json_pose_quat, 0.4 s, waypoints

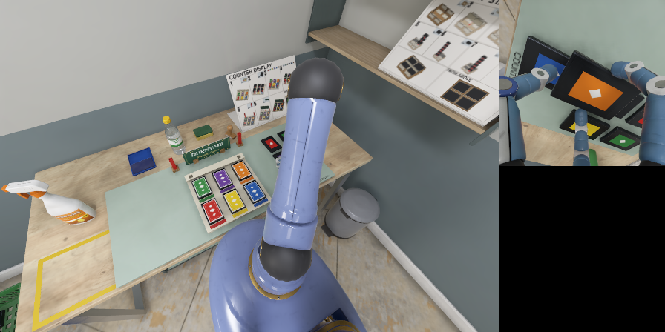R 374 -292 68, 0 -1 -100, 100 1 0, 74, tips 0 -41 146, 41 23 147, -42 23 147. Base. Camera 5 116 779, 52 -28 -81, -47 -88 0
{"arm": {"position": [0.374, -0.292, 0.068], "rotation": [0.005, 0.704, 0.710, -0.004], "gripper": 0.074, "thumb": [0.000, -0.041, 0.146], "index": [0.041, 0.023, 0.147], "middle": [-0.042, 0.023, 0.147]}, "base": [0.000, 0.000, 0.000]}

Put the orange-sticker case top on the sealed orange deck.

{"arm": {"position": [0.442, -0.150, 0.068], "rotation": [0.006, 0.707, 0.707, -0.016], "gripper": 0.060, "index": [0.038, 0.023, 0.147], "middle": [-0.039, 0.022, 0.147]}}
